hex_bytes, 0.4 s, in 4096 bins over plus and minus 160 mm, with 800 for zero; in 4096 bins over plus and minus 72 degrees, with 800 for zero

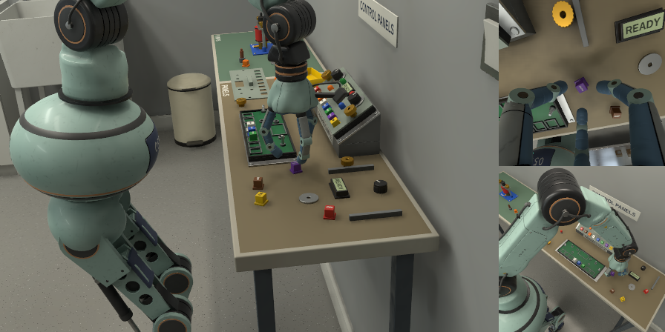R 53 496 1090, 0 100 0, -65 0 -76, 48, tips 0 -32 146, 27 16 146, -27 16 146. Base. Camera 542, -3 43 90, 100 7 0

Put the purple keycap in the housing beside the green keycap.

80F7E48977F98096EFD208008A28007867AF8028867AE803800800800
